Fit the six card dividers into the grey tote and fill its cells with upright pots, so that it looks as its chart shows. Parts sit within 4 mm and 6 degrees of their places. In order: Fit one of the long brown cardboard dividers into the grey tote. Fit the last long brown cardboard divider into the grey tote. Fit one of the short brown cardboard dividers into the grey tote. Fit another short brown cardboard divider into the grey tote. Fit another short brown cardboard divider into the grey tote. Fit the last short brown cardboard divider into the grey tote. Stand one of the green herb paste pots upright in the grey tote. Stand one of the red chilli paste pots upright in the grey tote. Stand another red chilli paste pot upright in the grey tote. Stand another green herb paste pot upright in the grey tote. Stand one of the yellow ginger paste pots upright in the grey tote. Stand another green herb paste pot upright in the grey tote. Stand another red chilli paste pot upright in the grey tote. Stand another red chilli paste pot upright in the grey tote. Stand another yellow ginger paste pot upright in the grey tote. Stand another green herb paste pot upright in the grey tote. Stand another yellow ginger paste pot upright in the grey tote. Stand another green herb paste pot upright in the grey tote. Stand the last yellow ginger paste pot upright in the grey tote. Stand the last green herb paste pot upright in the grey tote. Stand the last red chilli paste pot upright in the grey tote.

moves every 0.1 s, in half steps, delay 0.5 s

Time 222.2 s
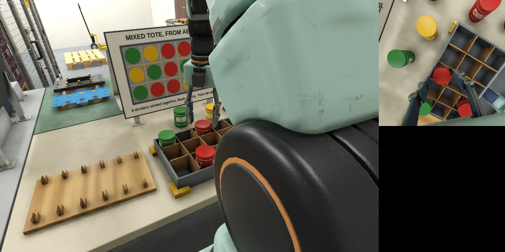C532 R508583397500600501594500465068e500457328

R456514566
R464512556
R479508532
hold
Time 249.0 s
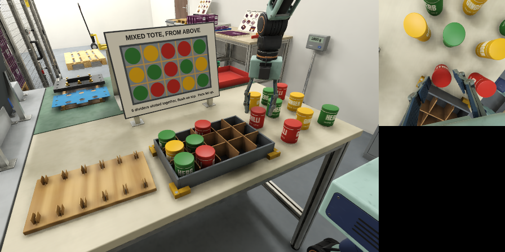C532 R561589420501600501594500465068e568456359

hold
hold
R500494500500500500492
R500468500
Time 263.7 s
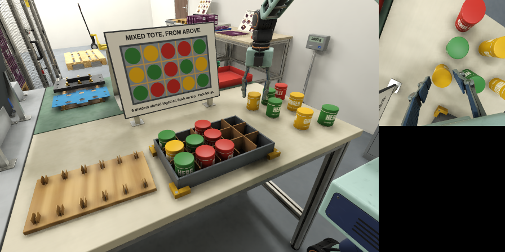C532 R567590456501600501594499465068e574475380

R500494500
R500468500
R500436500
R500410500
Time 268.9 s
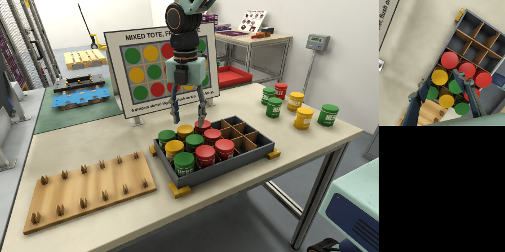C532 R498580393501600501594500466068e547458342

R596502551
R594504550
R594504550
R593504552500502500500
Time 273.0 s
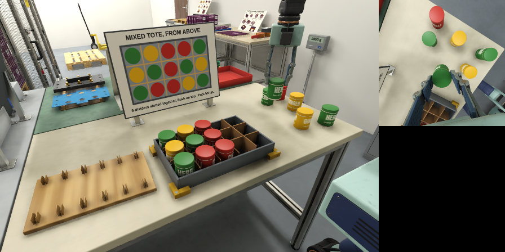C532 R577566434501600501594500465053e582451357

R425506431
R425506431
R427506431
R427508431
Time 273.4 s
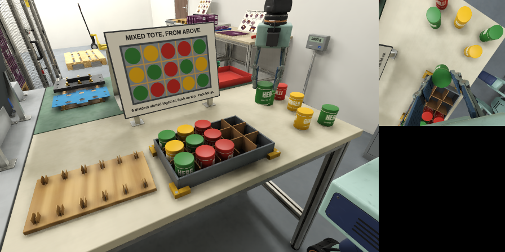C532 R560565419501600501594500465053e578446346

R434508437
R445506450
R467504471
hold
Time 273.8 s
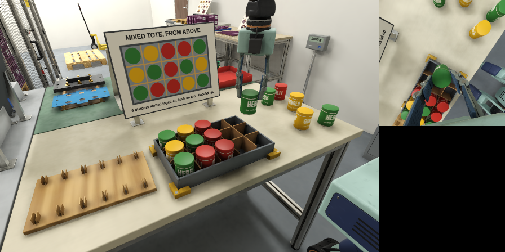C532 R544566404501600501594500465053e574444339

hold
R502498500
R500502500
R500524500
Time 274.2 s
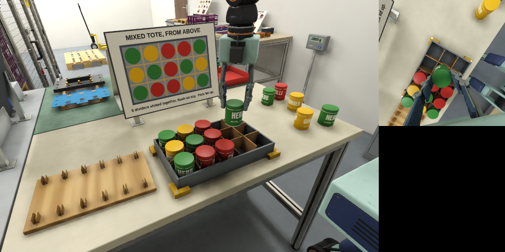C532 R530568391501600501594500465053e571443334

R502546500500498500500
R502556500
R502550500
R502540500
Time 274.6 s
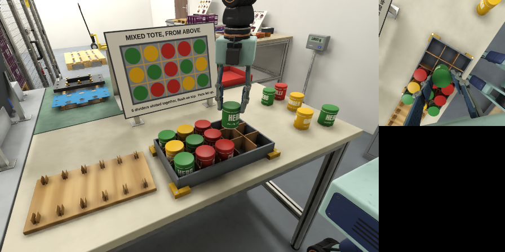C532 R528568389500600501594500465053e570443334

R500530500
R500524500
R500524500
R500522500
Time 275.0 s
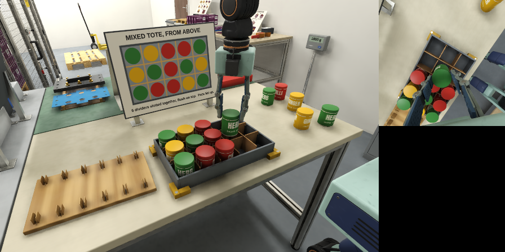C532 R528576389501600501594500466053e567445338

R500522500500500500515
R500514500
hold
hold
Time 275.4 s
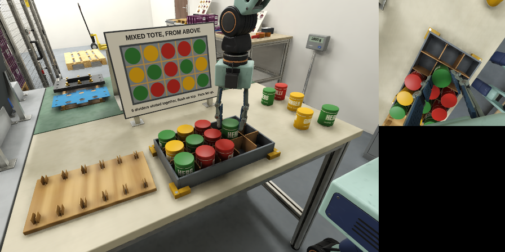C532 R528584389501600501594500466053e563448342

hold
hold
R500472500
R506448501
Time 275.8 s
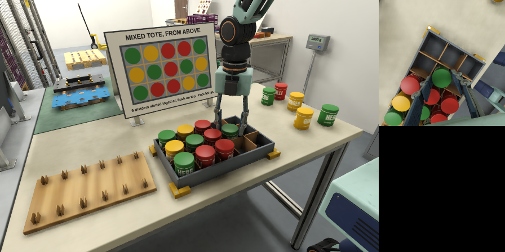C532 R528588390500600501594500466062e561450344

R536444512
R570460525
R591476534
R595490534
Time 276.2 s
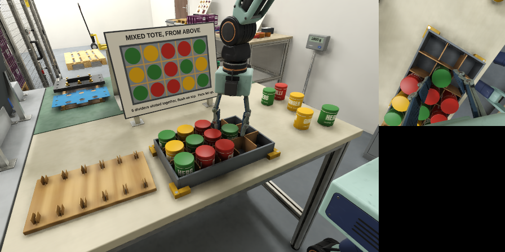C532 R528588389501600501594500466068e561450344

R597498535
R600500538
R601504536
R601506536
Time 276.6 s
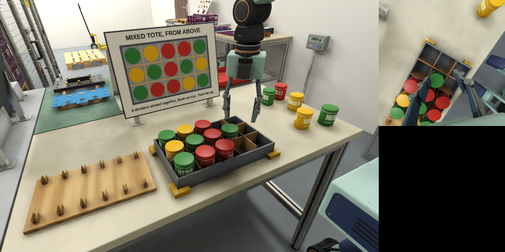C532 R539577393500600501594500466068e569445339

R601506536
R600506538500502500500
R599506535
R597508535
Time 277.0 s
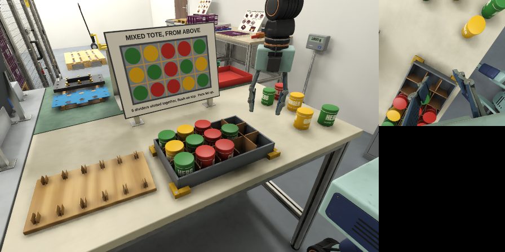C532 R560577401500600501594500466068e578443341

R588508531
R578506529
R546504516
hold
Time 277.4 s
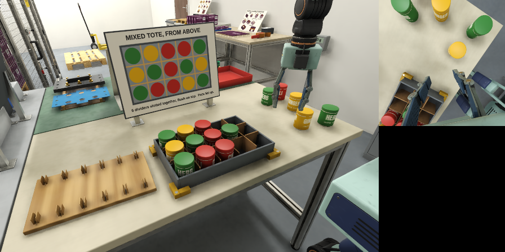C532 R583578408500600500594501465068e584444346

hold
hold
R500526502
R500550502500500498500
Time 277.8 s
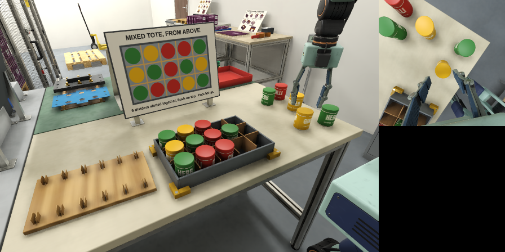C532 R601580415500600500594500465068e591447352

R500552502
R500532502
R502516500
hold
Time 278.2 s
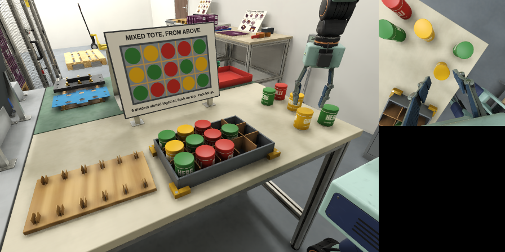C532 R601580415500600501594500465068e591447353

hold
R498498500500500500477
hold
R500500500
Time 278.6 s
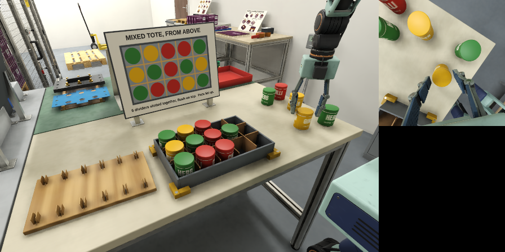C532 R601589415501600500594499465068e591451359

hold
hold
hold
R500496500500500500492
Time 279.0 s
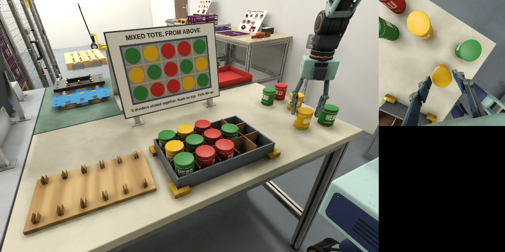C532 R601589415501600500594499465061e591451359

R500470500
R500436500
R500410500
R495402497
R467422481
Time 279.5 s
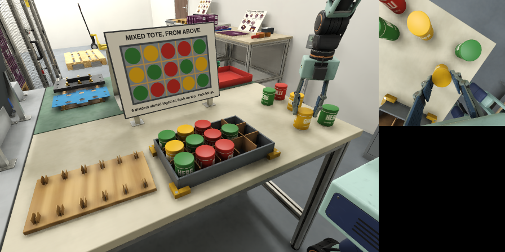C532 R601589415501600500594499465052e591451359

R438446462
R417472450
R410488444
R408498442498500500500
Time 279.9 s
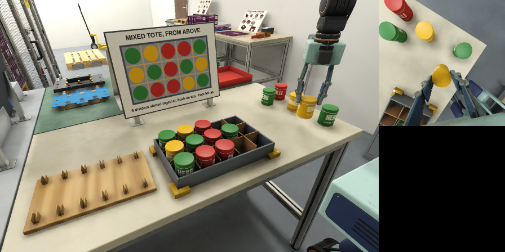C532 R601575415501600501594500465052e591446351

R410500444
R408502444
R410504444
R408506444
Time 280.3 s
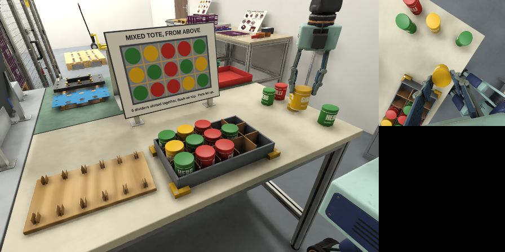C532 R587565406501600501594499465052e589441338

R408506444
R407506446
R410508444
R417508450
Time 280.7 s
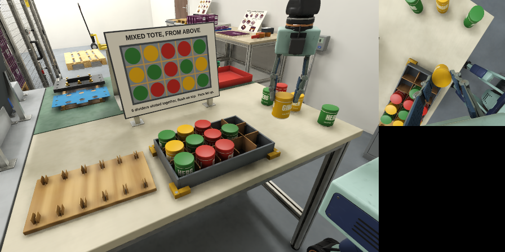C532 R567565394502600501594499465052e586438330

R433506459
R460504475
hold
hold
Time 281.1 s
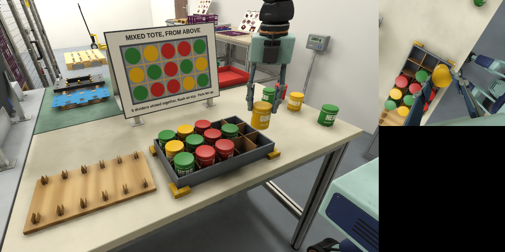C532 R546567382502600501594499465052e583438327

hold
R502524500
R502548500500500502500
R502558500
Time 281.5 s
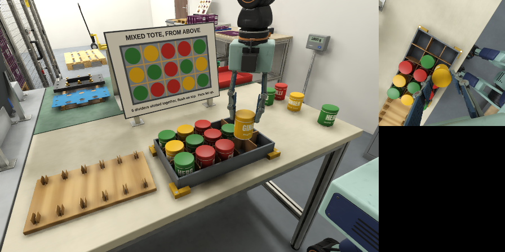C532 R534568375501600500594499465052e578439327

R502550500
R500540500
R500530500
R500524498
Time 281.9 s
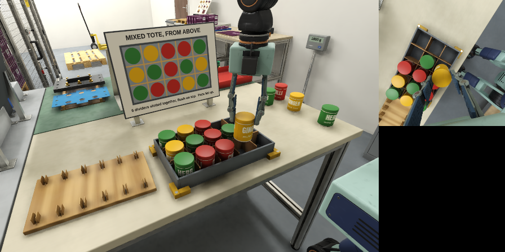C532 R535571375501600500594499465052e578439328

R500522500
R500524500
R500522500500500500516
R500514498
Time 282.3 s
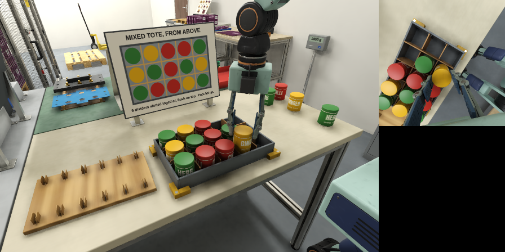C532 R535582375500600500594500465052e572442334

hold
hold
hold
hold
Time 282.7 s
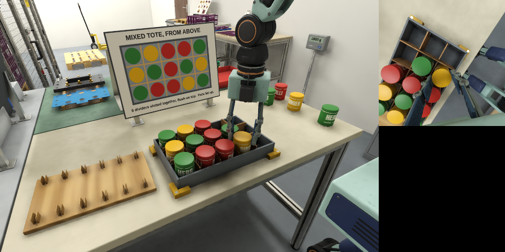C532 R535587375500600500594500465052e569444337

R500474500
R503450507
R521448537
R538462569500500500500
R548478592
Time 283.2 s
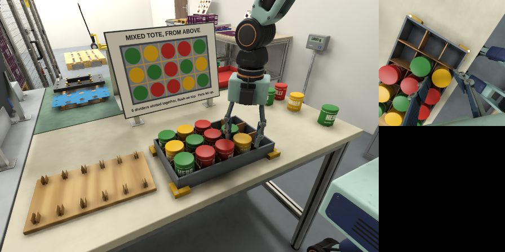C532 R535588375500600500594500465068e568445338

R553490597
R553496597
R553498597
R555500598502500500500
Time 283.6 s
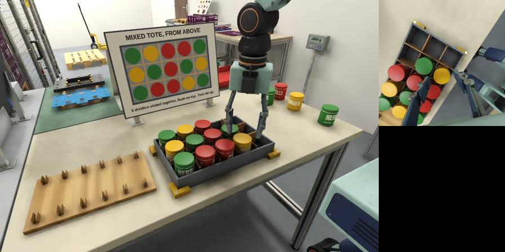C532 R536580378500600500594500465068e573442335

R555502599
R553504599
R551504595
R553504597
